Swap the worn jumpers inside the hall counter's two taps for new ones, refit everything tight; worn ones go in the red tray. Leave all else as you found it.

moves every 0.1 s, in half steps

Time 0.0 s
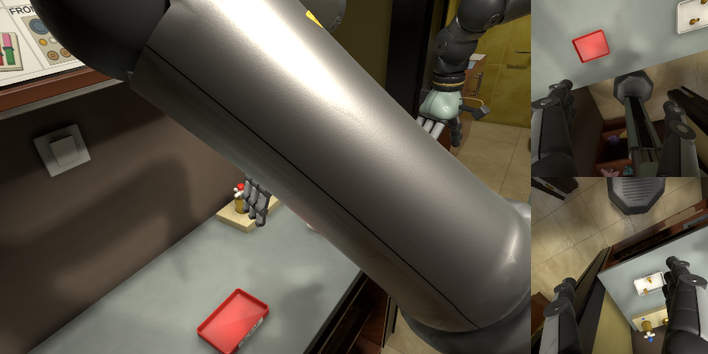C531 R589602423501600500414501450126t500425645i523574647m500574647r477574647e661511414 L502587368501600500586500550126t500576645i523426647m500426647r477426647e484504295

R501498498 L501498498
R501492498 L501492498
R501480498e497482500 L502480497e500482503
R501464498e497466500 L502464497e500464503
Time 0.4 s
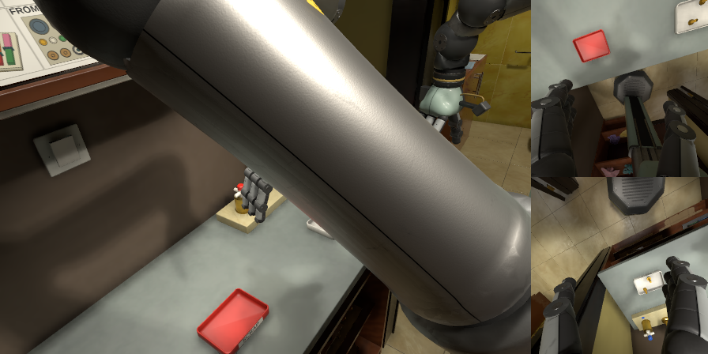C531 R589598423501600499414500450126t500425645i523574647m500574647r477574647e661509414 L502584368501600499586500550126t500576645i523426647m500426647r477426647e485502295

R502452497e497458500 L502452497e502456504
R502452497e497458500 L501452498e502458504
R501456498e496458502 L501456498e499458504
R501472498e495464506 L501472498e495464506
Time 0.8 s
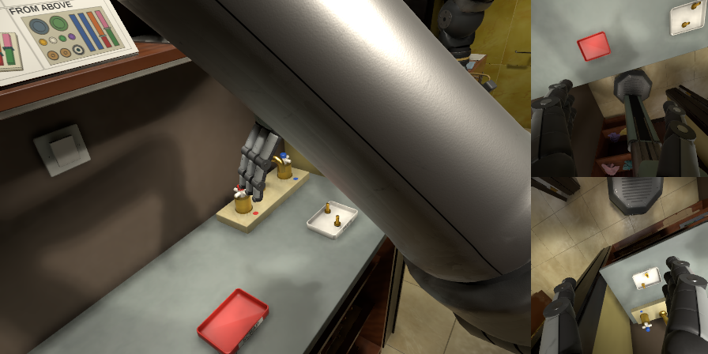C531 R589589423501600500414501450126t500425645i523574647m500574647r477574647e661499414 L503574368501600500586500550126t500576645i523426647m500426647r477426647e485493294

R500488497 L501488498
hold
hold
hold
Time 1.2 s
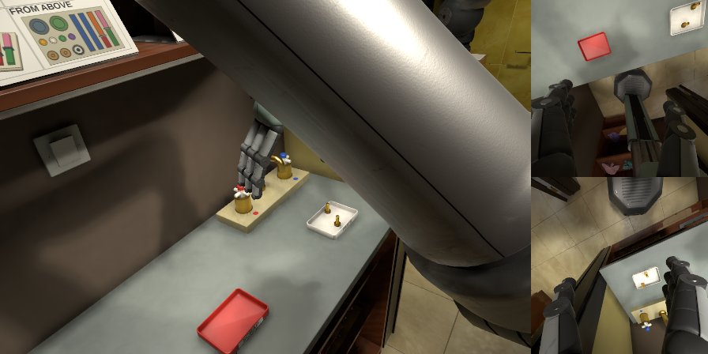C531 R589588423501600499414501449126t500425645i523574647m500574647r477574647e661497414 L502574368501600499586500550126t500576645i523426647m500426647r477426647e484490295

hold
hold
R500500500502498501500
R492504504503492502500
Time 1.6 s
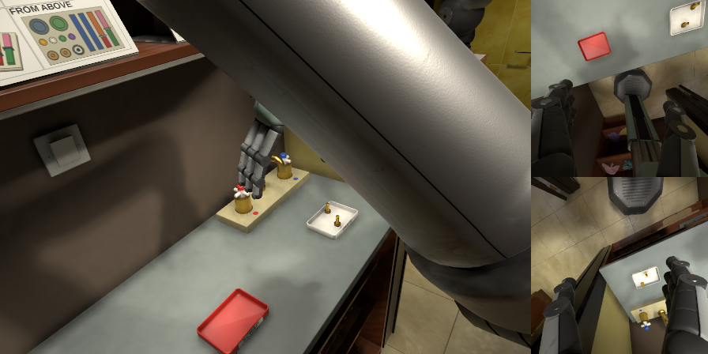C531 R589589423500600500414500448126t500425645i523574647m500574647r477574647e661497414 L503574368501600499586500550126t500576645i523426647m500426647r477426647e484490295

R482510506506484505500e489514514
R471514510509478507500e487522520
R462520513511472509500e481526524
R450522514514464511500e479532527
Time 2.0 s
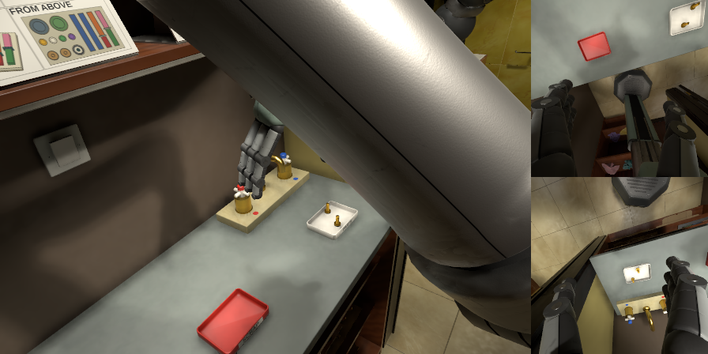C531 R581593426494600507426500433126t500425645i523574647m500574647r477574647e658501418 L502574368501600499586500550126t500576645i523426647m500426647r477426647e484490295

R442522515517460514500e479538529
R435522517520456516500e478544531
R428522517525454517500e475552534
R421522516529450521500e475560534
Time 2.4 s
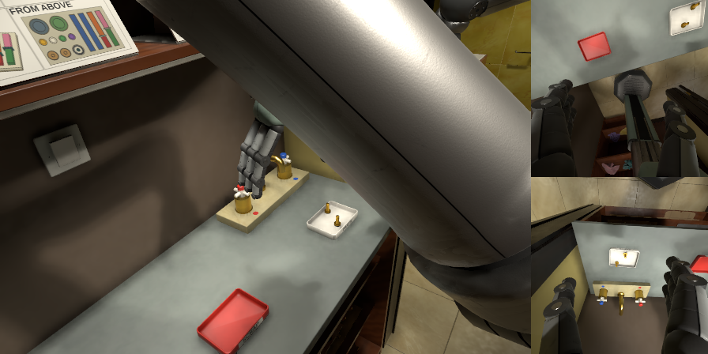C531 R565598431478596518453506412126t500425645i523574647m500574647r477574647e653510424 L502574368501600499586500550126t500576645i523426647m500426647r477426647e484490295

R416518515532450520500e478566534
R418512517535454520500e478572531
R419506518539456521500e479580529
R425500520542460521500e482586526
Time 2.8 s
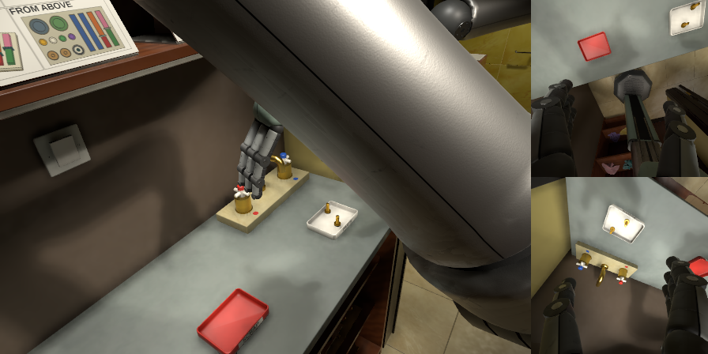C531 R546600435456584531484526405126t500425645i523574647m500574647r477574647e648526431 L502574368501600499586500550126t500576645i523426647m500426647r477426647e485490295

R433496523545466518500e483586522
R443494526547474514500e486588517
R455490531547480512500e490590513
R467490535545486508500e495590506
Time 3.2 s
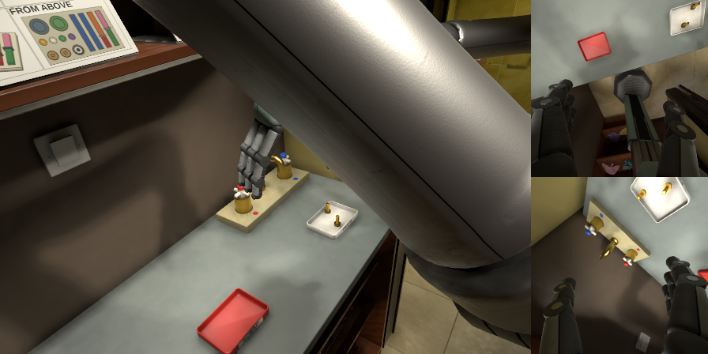C531 R534599442442566547498557418126t500425645i523574647m500574647r477574647e645544435 L502574368501600499586500550126t500576645i523426647m500426647r477426647e485490295

R482490539545492505500e500588503
R496490540541498499500e501580498
R508494542539504495500e502578497
R517496539536508493500e503570492
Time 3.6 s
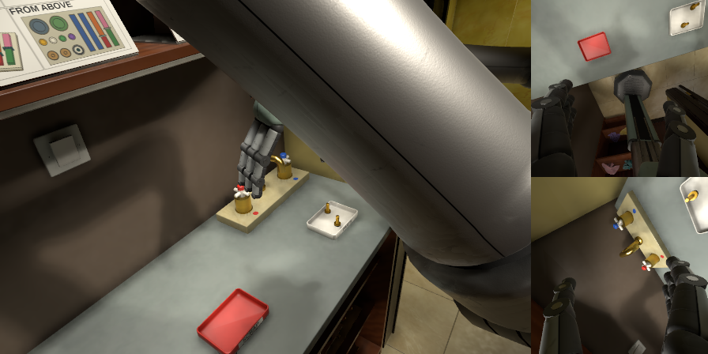C531 R533597452443550564500579438126t500425645i523574647m500574647r477574647e645561435 L502574368501600499586500550126t500576645i523426647m500426647r477426647e484490295

R524502537532510492500e507564488
R525502533526510490500e506556489
R530502529523512487500e503552490
R528502522519510489500e506536489
